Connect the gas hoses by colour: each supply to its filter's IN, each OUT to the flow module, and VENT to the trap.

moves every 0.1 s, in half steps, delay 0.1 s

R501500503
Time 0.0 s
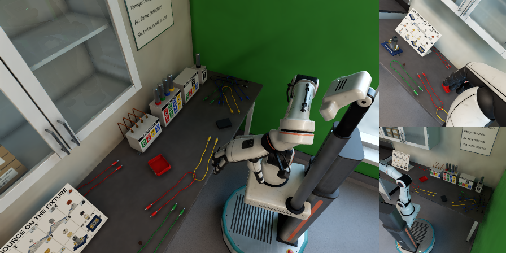C547 R531684357500600499405500531136t521485675i530648677m506649678r482650673l460647646e607654440

Ri499500500m500498500
Ri497500500m500473498r500485502l500497502
R499498502i494500500m501437479r501441491l502469509
Ri493500499m502422446r502416458l509424494
Rm503443439r503428424l511413455
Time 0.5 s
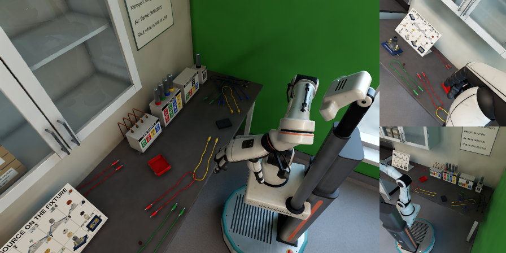C547 R531684357500600500405500531111t521484675i524647677m507586656r483590662l463611655e607654440

Rm502476455r501466433l506444432
Rm501495482r501493464l502483451
Rm500498491r501500491l501500480
Rm500500494r501500497l501502494
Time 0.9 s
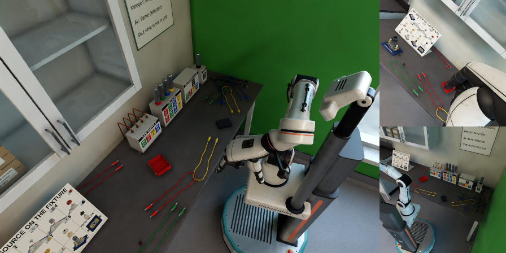C547 R531684357500600500405500531097t521484675i522643678m509562611r485556596l469554591e607654440

Rr501501498l501502495 B502497494
B508489479
Rl500500498 B516478461
B521470450
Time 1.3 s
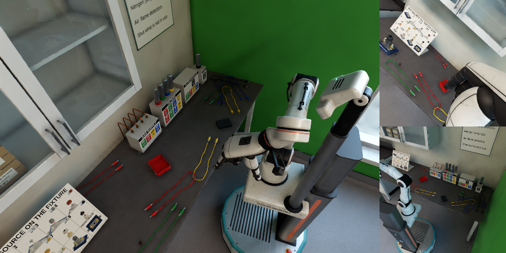C547 R527684367499600500407499537097t521484675i522643678m509562606r486557594l470556585e607654445

B523468445
B520471449
B514480463
B506490482
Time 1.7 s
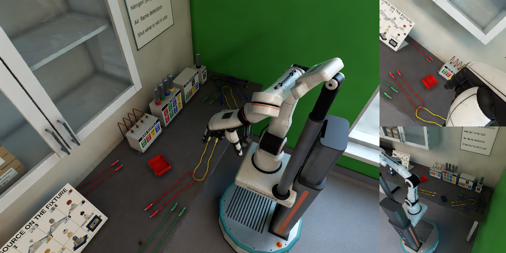C547 R517684393500600499413500549097t521484675i522643678m509562606r486557594l470555585e608654457

hold
R503500495
hold
hold
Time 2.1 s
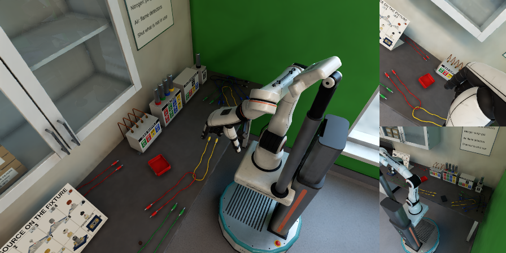C547 R517684395500600499414500550097t521484675i522643678m509562606r486557594l470555585e609654460

hold
hold
R488516521498498495500t500501501i499500500
R474534542497498489500t500507501i499495500
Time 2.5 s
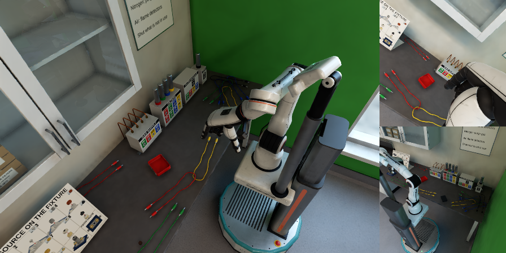C547 R517685396500600499413501550097t521484675i522643678m509562606r486557594l470555585e609654460

R463550562495498485500t500513501i500490500
R457558572494496483500t500514502i500489500
R453562579493496484500t500510501i500490500
R455560580492498486500i500489500
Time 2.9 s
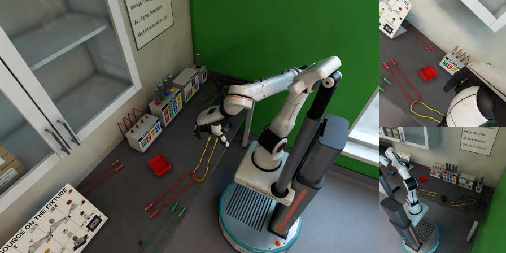C547 R508698411515599495413516547075t522500679i521630678m509562606r486557594l470555585e617654452

R456560585493498489500t500502498i500489500
R455564592492498491500t500507499i500490499
R456564594491498492500t500510500i500489498
R457564600489498496500t500511500i500488491
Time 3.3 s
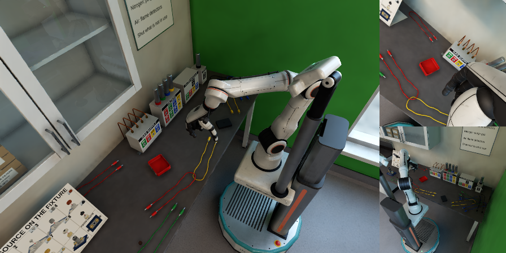C547 R500710427524596489414527544064t522505677i521618678m509562606r486557594l470555585e616653443

R459562605488500498500t500511500i501487484
R464558608487502502500t500510500i502488481
R469556611487504506500t500510496i502490488
R476554615489506507500t500510490i502490495
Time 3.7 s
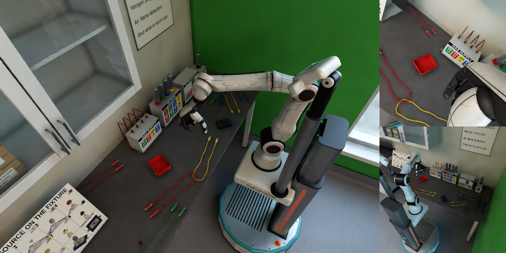C547 R490725451527593477415534540040t522519676i523599658m509562606r486557594l470555585e604650435

R482552616491506508500t501511481i501491499
R488550618492508509500t501509481
R493550618493510512500t501510488i500495500
R497546618495510513500t501510495
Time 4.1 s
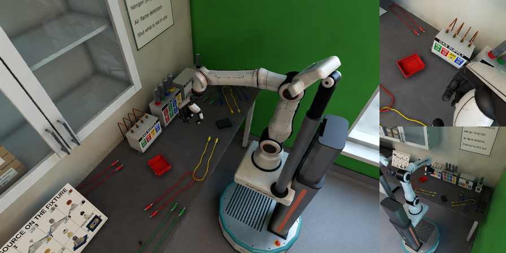C547 R486736476520592467415533541022t523533656i524591657m509562606r486557594l470555585e592650438

R504544619496510511500t501509499
R505544620498512512500i500498499
R510544621498512515500
R518540618499512513500t500502500
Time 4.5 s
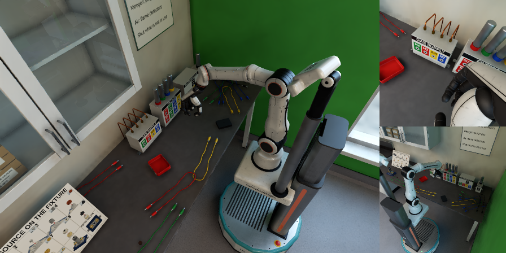C547 R486745502509592462416528546012t524542655i525589657m509562606r486557594l470555585e583650447

R527542619501514514500t500503500
R531542616502514513500t500499500
R538540611503516511500t501507497i502491496m500500497r500500498l501500498
R544542613505516512500t501500500i500499500m501500500r499500500l501500500
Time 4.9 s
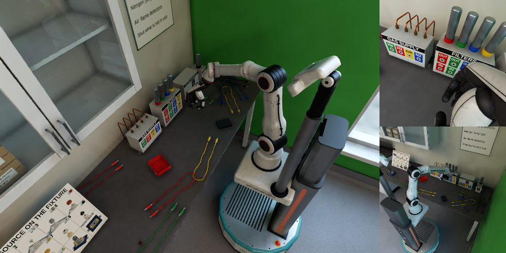C547 R491755527498592461419521554010t524544654i525587656m509562605r486557593l470555584e577653459

R550540611505516512500t501508497i501493497m500500498r500500498l500500498
R553540606506516510500t500499502i499504502m500500502r500500501l500500501
R558538604507518508500r500500501
R563538600508518507500
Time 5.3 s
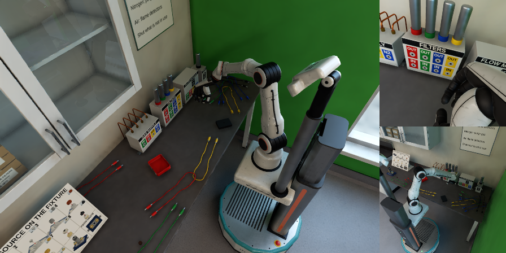C547 R500762548487592463423514562004t525548654i525585655m509562604r486557593l470555584e577656468

R565538599508518507500
R566542598508518507500t500499500
R564544594509518508500
R564550594509518505500
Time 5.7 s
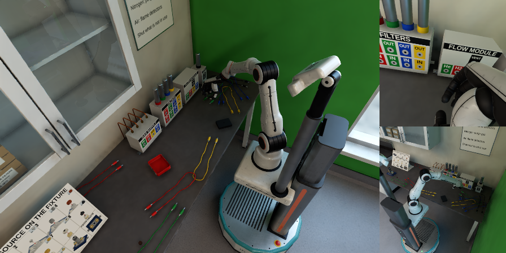C547 R513771570478592469431508572008t525546655i525588656m509562606r486557594l470555585e579661480

R563558591509518505500
R556568580509516505500
R545570562507514504500
R528564539506508501500
